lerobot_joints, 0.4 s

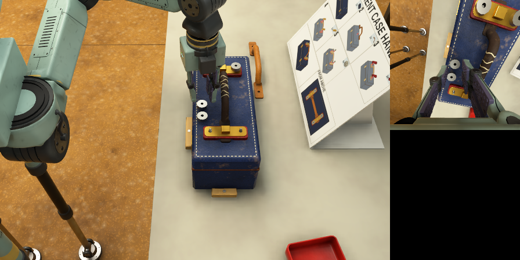R joints -81 111 64 117 59 102 -144, 581 102 984, 0 0 -100, 99 17 0, 29. Torso joints 577. Base. Camera 521 -524 1639, 4 62 -78, 100 -8 -1
{"j1.pos": -81.0, "j2.pos": 110.6, "j3.pos": 63.9, "j4.pos": 116.9, "j5.pos": 59.2, "j6.pos": 102.0, "j7.pos": -143.7, "grip.pos": 24, "t1.pos": 577.4, "forward.pos": 0.0, "left.pos": 0.0, "turn_left.pos": 0.0}

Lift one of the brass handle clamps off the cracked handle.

{"j1.pos": -71.1, "j2.pos": 114.5, "j3.pos": 62.6, "j4.pos": 109.6, "j5.pos": 56.6, "j6.pos": 104.7, "j7.pos": -140.2, "grip.pos": 24, "t1.pos": 578.4, "forward.pos": 0.0, "left.pos": 0.0, "turn_left.pos": 0.0}
